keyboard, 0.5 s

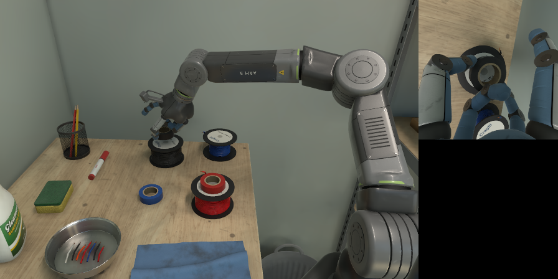R -132 458 838, -41 87 28, 57 0 82, 55, tips 0 -36 147, 86 0 147, -1 36 147, 21 0 95. Camera 561, 0 50 86, 100 -1 0

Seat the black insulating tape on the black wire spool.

> d1 w1 x15
